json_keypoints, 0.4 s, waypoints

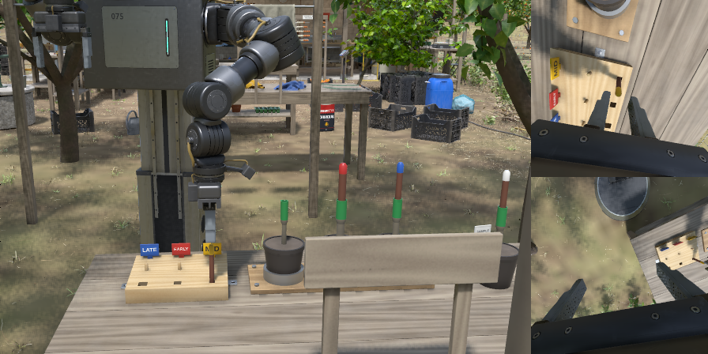R 370 -115 487, 0 0 -100, 0 100 0, 110. L 590 293 145, 2 1 -100, 98 21 2, 29. Base. Camera 1736 555 588, -96 -12 -26, -13 99 0
{"right": {"points": [369.8, -114.7, 606.8, 369.7, -179.7, 486.8, 369.8, -49.7, 486.7]}, "left": {"points": [587.4, 292.1, 265.2, 614.4, 298.0, 145.9, 566.1, 287.7, 144.7]}, "base": [0.0, 0.0, 0.000]}

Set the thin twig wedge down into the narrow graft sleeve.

{"right": {"points": [369.8, -115.3, 606.6, 369.7, -180.3, 486.7, 369.9, -50.3, 486.6]}, "left": {"points": [587.6, 292.7, 181.5, 614.9, 298.6, 62.2, 566.6, 288.3, 60.9]}, "base": [-0.2, 0.0, 0.000]}
